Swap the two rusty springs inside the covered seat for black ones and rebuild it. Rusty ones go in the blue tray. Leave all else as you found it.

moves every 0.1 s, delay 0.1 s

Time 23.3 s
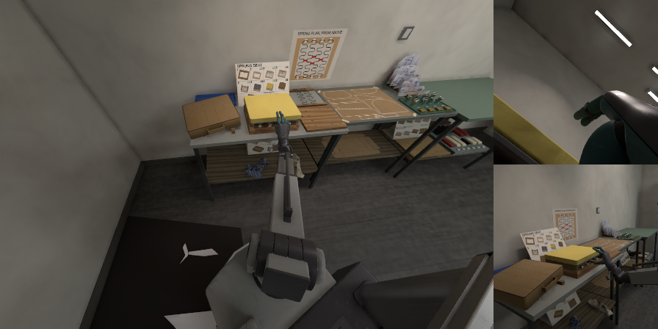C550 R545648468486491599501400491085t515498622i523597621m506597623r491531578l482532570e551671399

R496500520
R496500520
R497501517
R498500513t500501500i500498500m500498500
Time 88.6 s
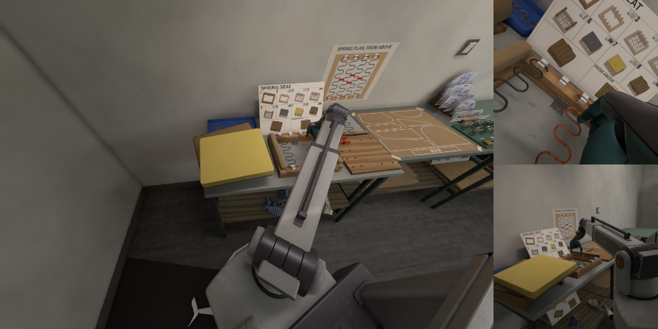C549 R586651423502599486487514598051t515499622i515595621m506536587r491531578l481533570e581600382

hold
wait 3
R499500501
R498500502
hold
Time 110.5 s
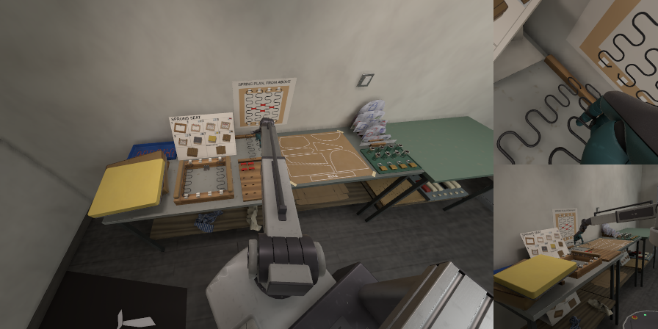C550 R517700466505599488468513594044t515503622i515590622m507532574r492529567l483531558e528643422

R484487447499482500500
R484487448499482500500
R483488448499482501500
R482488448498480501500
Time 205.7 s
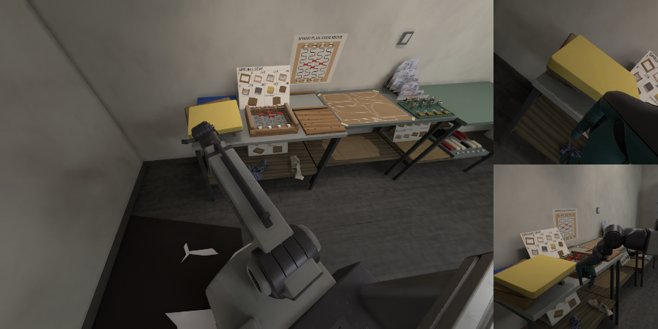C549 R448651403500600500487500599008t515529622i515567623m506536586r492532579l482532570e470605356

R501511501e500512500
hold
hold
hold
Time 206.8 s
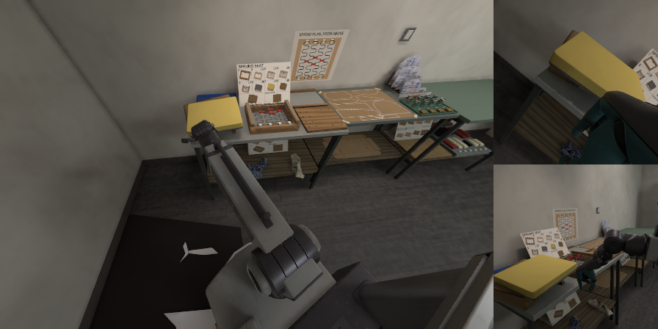C550 R450652402500600500486500599026t515520624i516578623m505543600r492532579l482532570e472606355

Rt500476498i506520496m501549516
Ri505510497m501532503
Rt500494499m501517499
hold
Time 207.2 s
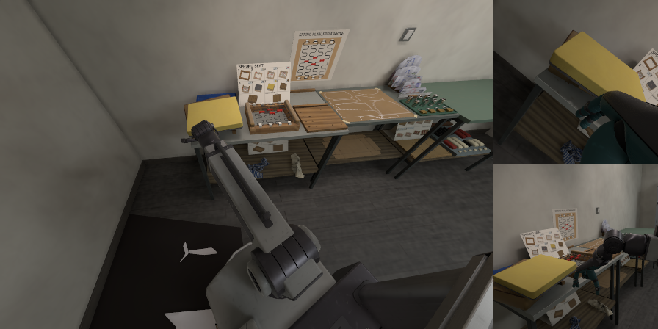C550 R450652402500600500486500599092t515492623i523603619m506597623r492532579l482532570e472606355

R499500502t500501499i500498500m500496500
R497500505502499501500t500505500i500495502m500490501
R494500510504497502500t500508500i500492502m500487500
R488499519508494504500t500510500i500492502m500495500
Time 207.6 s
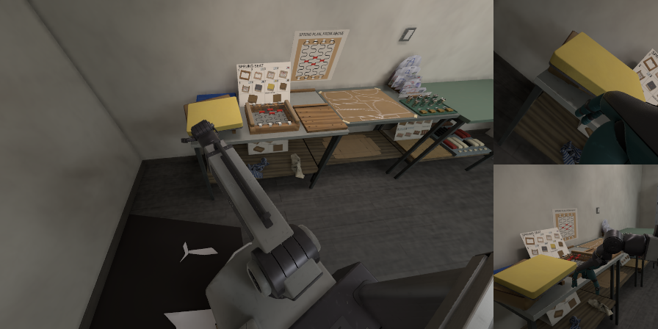C550 R450652403500600501486499599093t515492622i524601620m506598623r492532579l482532570e472606355

R481497528512492506500t500511500i500492502m500496500
R476495536517490508500t500505500i500493502m500497500
R473493540521489510500t500504500
R474490540523489511500t500501500i500496501m500499500r500500499
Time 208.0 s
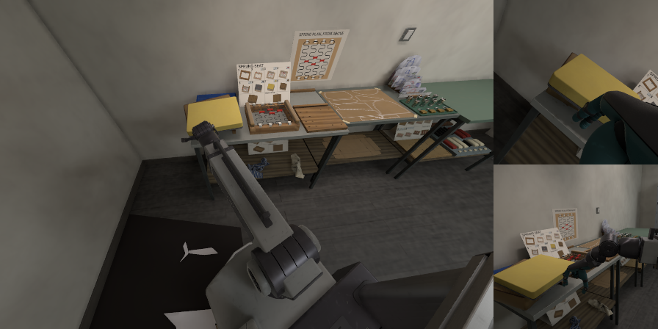C550 R441650416489597520474478594072t515504622i524590623m506590623r492532579l482532570e471611362

R476489537525489511500t500507500i499495501m500497500r500499497l501500498
R481488532526490510500t500501500i500501500m500499500r500500499l500500501
R487488526526492510500t500503500i500501500m500497500l500500501
R494487519526495510500t500498500i500502500m500501500
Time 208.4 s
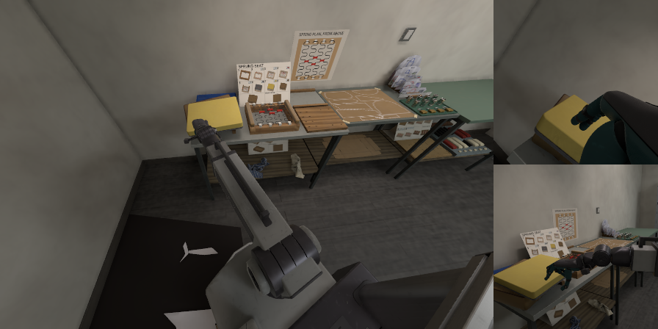C550 R431645431471583548467444576065t515508622i524588623m506588623r492531577l482532570e471621367

R500488513527496510500i500501500
R506489504527497510500
R512491496527498510500
R519492488527500510500
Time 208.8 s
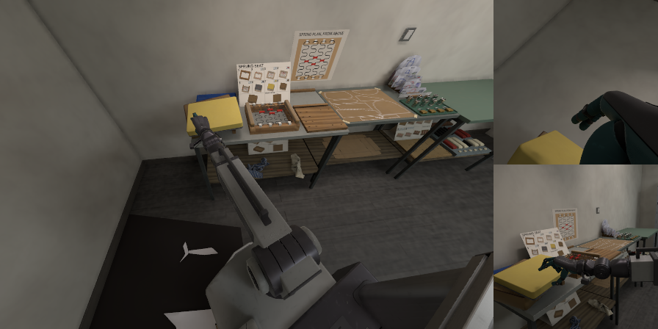C550 R430639436459559570472419552067t515507622i524589623m506589623r492532578l482532570e474630367

R525494482527502509500
R529496479527505508500
R532500480526507508500
R530508487525508508500
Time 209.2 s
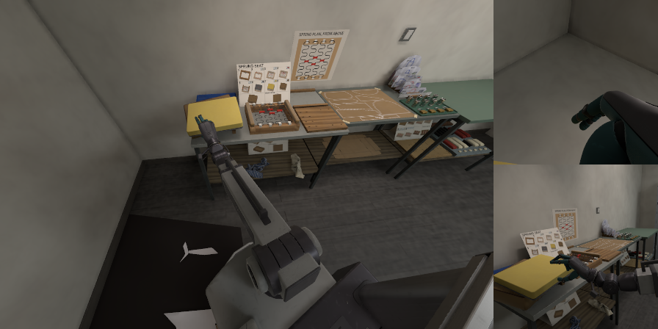C550 R441635428457518588486402513068t515506622i524589623m506589623r492532578l482532570e482648361

R527518497525509508500
R520531512524511508500
R514541525521511507500
R508542529516510505500
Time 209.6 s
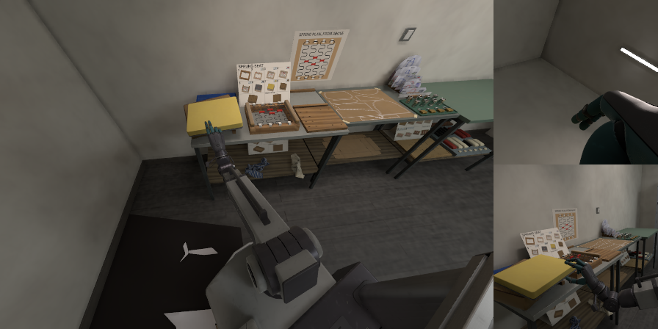C550 R452642429470482594496402480068t515506622i524589623m506589623r492532578l482532570e481671371

R504537526511508504500
R502526519507505503500
R501516512504503501500
R501507506
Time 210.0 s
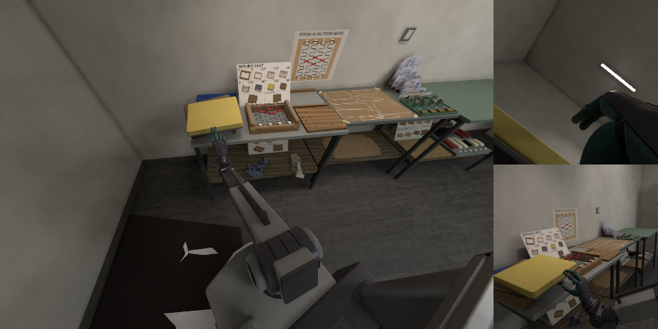C550 R454655438480467592499406466068t515506622i524589623m506589623r492532578l482532570e477686383

hold
hold
hold
hold
R499500506
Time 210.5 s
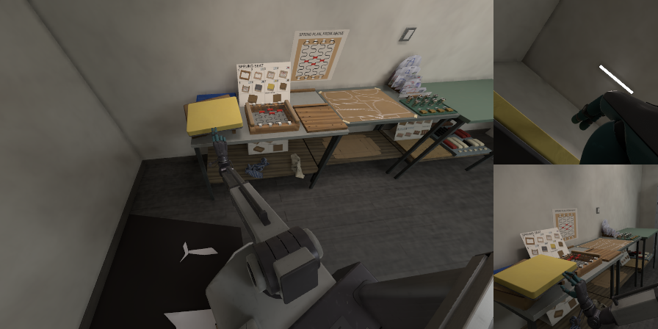C550 R454656439480466592498406465068t515506622i524589623m506589623r492532578l482532570e477687383

R499500512499500501500
R499499517
R498499519
R497499520
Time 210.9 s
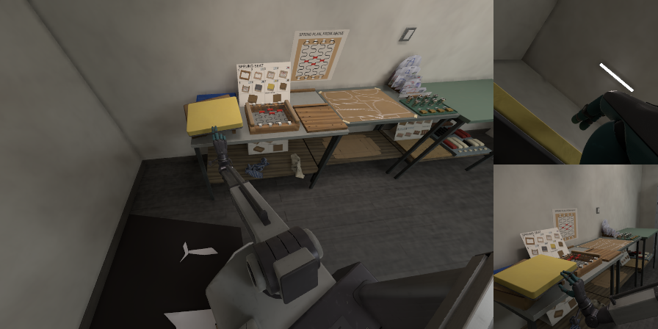C550 R453656444481467592499406466068t515506622i524589623m506589623r492532578l482532570e476687389

R497500520
R497500517
R498500512t500502500m500498500
R499499507t500505500i500497500m500495500
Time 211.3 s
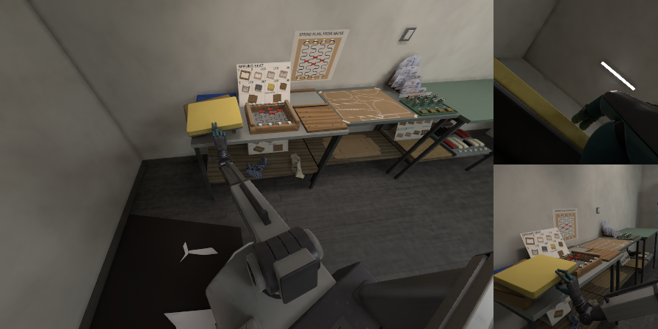C550 R452656451481467592499406466068t515506622i524589623m506589623r492532578l482532570e475687395

hold
R499500501i500496500m500495500
Rt500502500i500495500m500495500
R500500501i500495500m500495500
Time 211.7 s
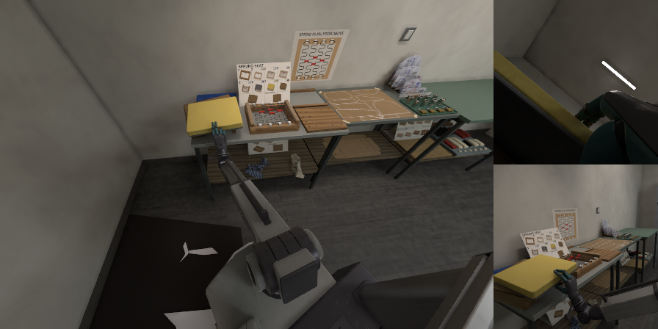C550 R451656452481467592499406466058t515511622i524585623m506583623r492532578l482532570e475687396

Rt500502500i500495500m500495500
Rt500503500i500495500m500495500
Rt500503500i500495500m500495500
Rt500503500i501500500m500495500
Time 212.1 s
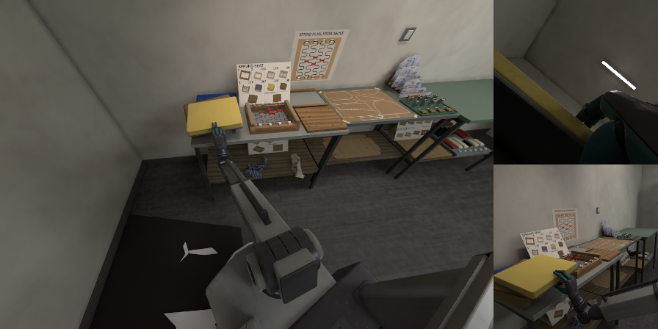C550 R452655452481467592499406466049t515514622i524579623m506577623r492532578l482532570e475687396

Rt500503500i500501500m500495500
Rt500503500m500495500
Rt500504500m500499500
Rt500509498i499494500m500494498r500499499l501500499
Rt502525493i499486498m500487495r500499496l501500497
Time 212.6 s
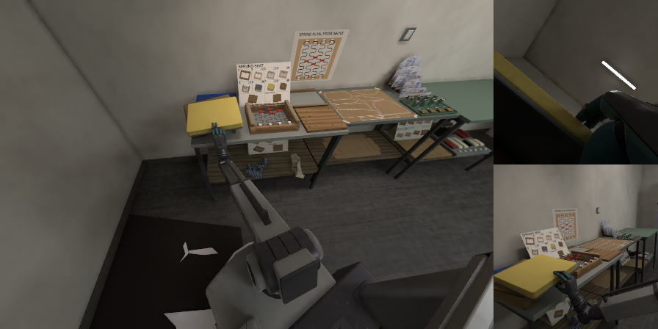C550 R452655452481467592499406466045t515516622i524579623m506573624r492532578l482532570e475687396

Rt504538485i498479496m499479491l502499496
R500500500t504541482i498480496m499477490r500499496l502499496
R500500499t505542481i499482496m499476490r500499496l502500496
Rt505541482m499477491r500499496l501499496
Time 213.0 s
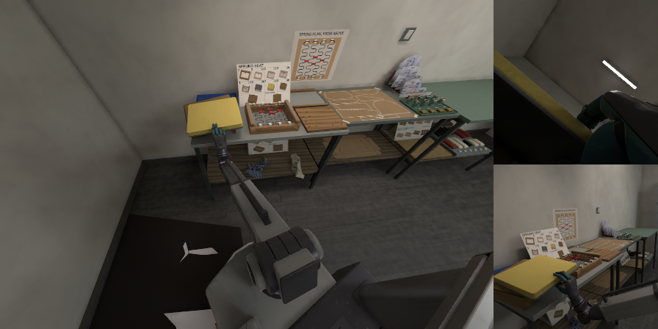C550 R452656452481468593499406467033t516522621i523570622m506569622r492530574l483531565e475687395

Ri499484497r500499496l501499496
Rr500499496l501499496
Rt504541481r500499496
R500499501r500499496
Rr500499496l500501499
Rr500500496l500501499
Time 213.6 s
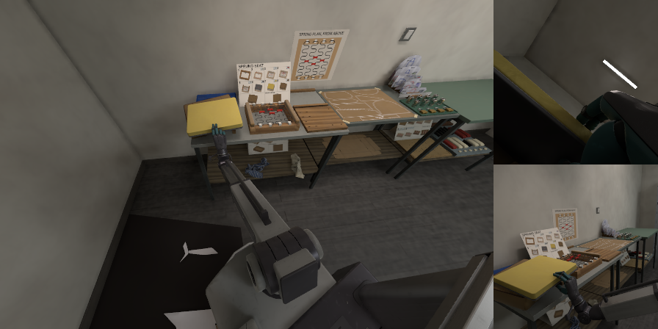C550 R452656452481468593499405467033t515521621i523570622m506568622r492528567l484530558e475687395

Rl500501499
R500496500r500500497l500501499
R500492500501500501500r500500497
R500484500500500503500t504541481
R500477500499500504500
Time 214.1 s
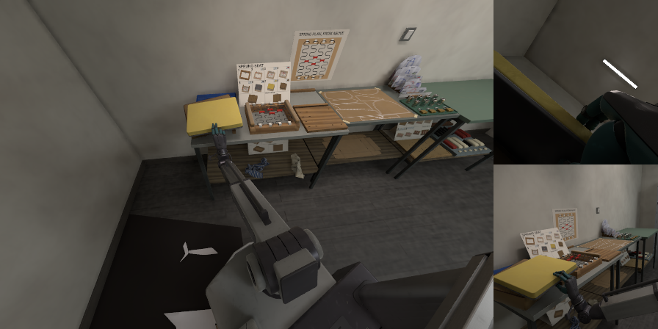C550 R452655452481469593499405468033t515521621i523570622m505568622r492528565l483531557e475685395

R502473500499500504500
R507473501498500504500
R518480505499500503500
R532489509500501502500
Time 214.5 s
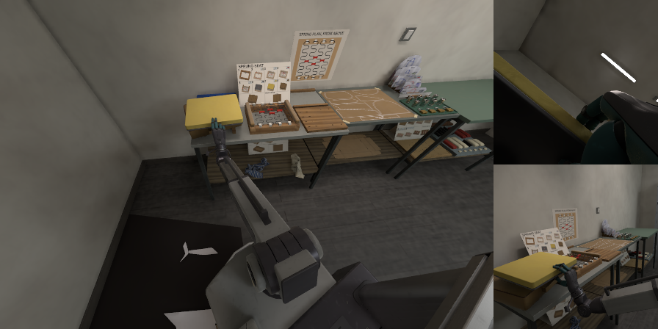C550 R453644452482473594505404473033t515521621i523570622m505568622r492528564l483531556e476674393

R543495512
R550497514501501500500
R554497515500501500500
R555497515500502500500
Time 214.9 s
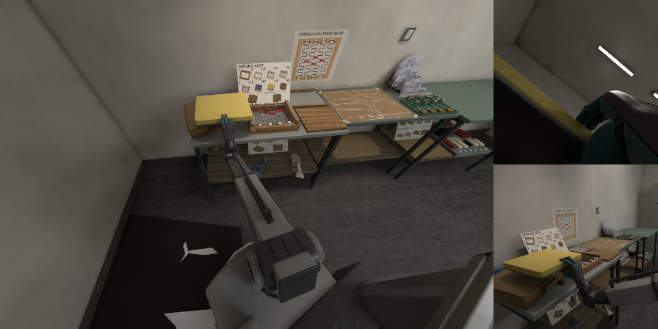C550 R472642458483474595505403474033t515521621i523569622m505568622r492528564l483531556e493672397

R554497515
R554497515500501500500
R554497515500501500500
R554496515500502501500
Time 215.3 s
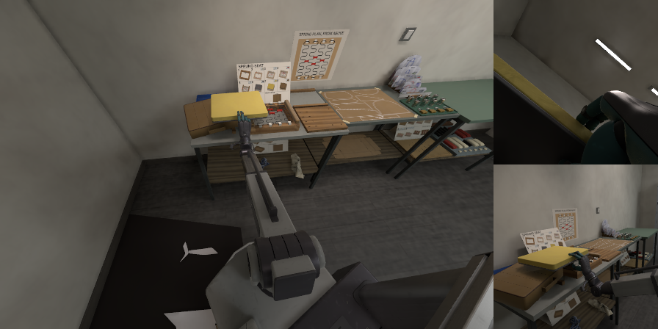C550 R495641464484477596504403477033t515521621i523569622m505568623r492528564l483531556e512671401

R553496515
R553496515500502500500
R554497515
R554497514
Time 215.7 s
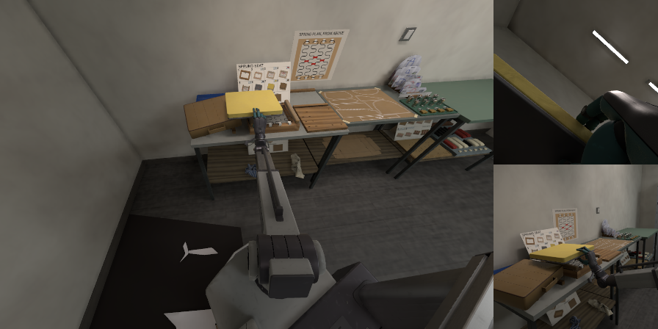C550 R517640471486479597503402479033t514521621i523569622m505568623r492528564l483531556e530669406

R552497514500501500500
R549497514500502500500
R542497512500502500500t506541481
R533499510500501500500
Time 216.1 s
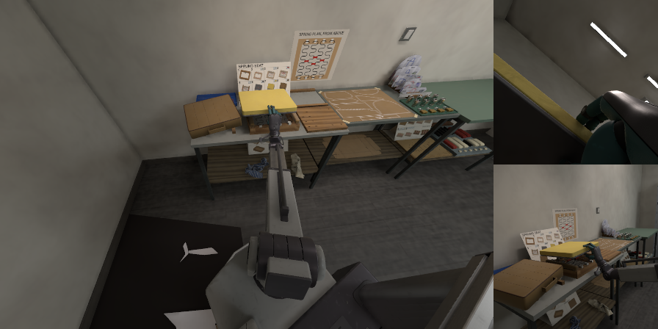C550 R538639477487480597502402481033t514521621i523569622m505568622r492528564l483531556e547668411

R520501507498501500500
R508503504497501500500
R501503501
R499501500500500500500
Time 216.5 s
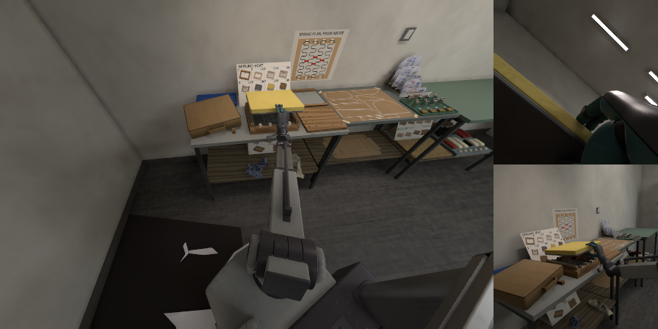C550 R546640480488485598502401485033t515521621i523569622m505568622r492528564l483531556e552667411

hold
Rt505541481
hold
hold
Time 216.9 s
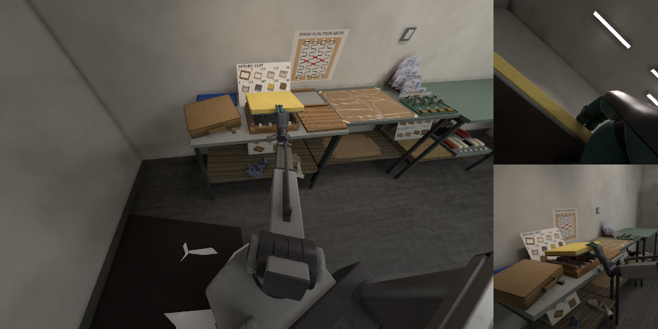C550 R546641480488486598502401486033t515521621i523569622m505568622r492528564l483531556e552667411

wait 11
Rt504541481
hold
hold
hold
hold
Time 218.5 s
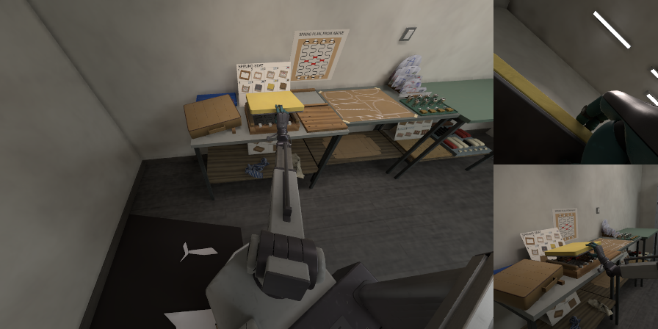C550 R546641480488486598502401486033t514521621i523569622m505568622r492528564l483531556e552667411

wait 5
R500499501
R499500501500499501500
R499501502499499501500t505541481
R499501502499498500500
R500501502499498500500
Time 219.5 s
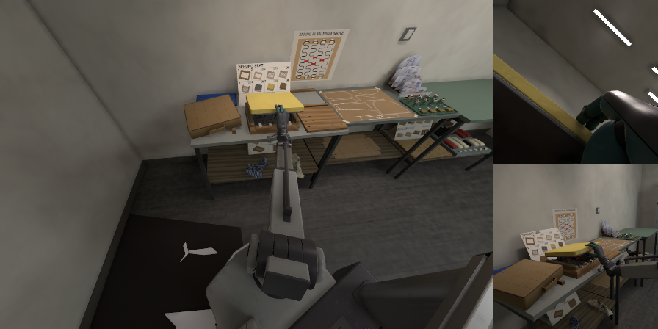C550 R545641480487489599502401489033t514521621i523569622m505568622r492528564l483531556e552667411

R500502502499499500500
R499502501499500500500
R499502501
hold
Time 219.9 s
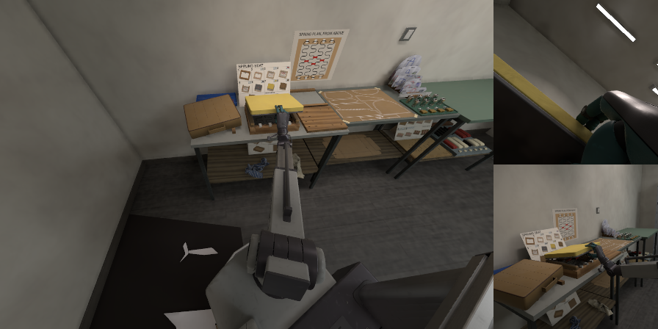C550 R546643481486492599502400493033t514521621i523569622m505568622r492528564l483531556e552667410

Rt506541481
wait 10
R499500500t504532488i499489497m500484493
Rt501512497i500496499m500494498r500500499
R499501499t500499500i500501500m500501500r500499500
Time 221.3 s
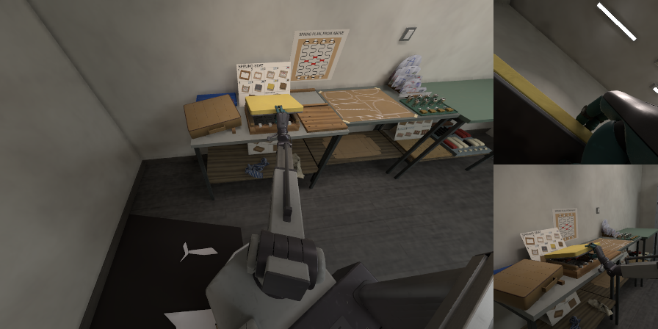C550 R545643481486492599502400493033t514520621i523569622m506568622r492528564l483531556e552667411

R499503499r499500500
R499504499t500501500i500501500m500501500r500501500
R499504499t500502499i500501500m500501500r500501500
R500505499t500500499i500503500m500503500
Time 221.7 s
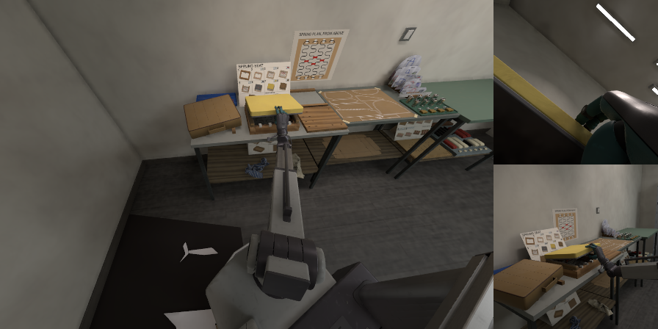C550 R545644480486491599502400492039t514516622i523571622m506570623r492528565l483531557e552668410

R500506498t501497500i500508501m500508500r500500503l500499504
R500506498t501495500i500512501m500511500l500500504
R499506498500501499500t501493500i500513500m500512500r499501509l499500509
R499506498t501491499i500513499m501511500l500500505
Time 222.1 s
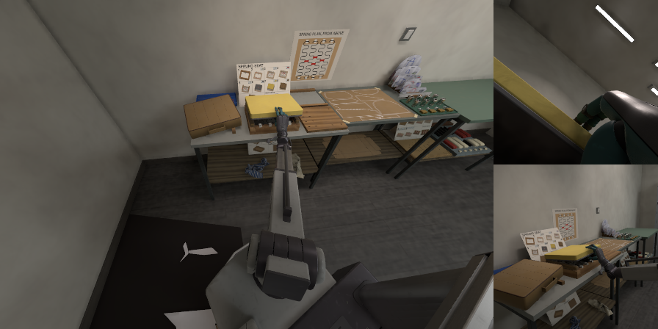C550 R546647480486491599503400491051t515512622i523578623m506577623r492529567l483531559e552671410

R499506498t501490499i500512498m501511500r499501506l500500506
R499506498501500500500t501489499i500511498m501511500r500501503l500500504
R499505498t501490499i500509498m500510500r500501503l500502506
R499504498i500504499m500506500r500501502l500502504
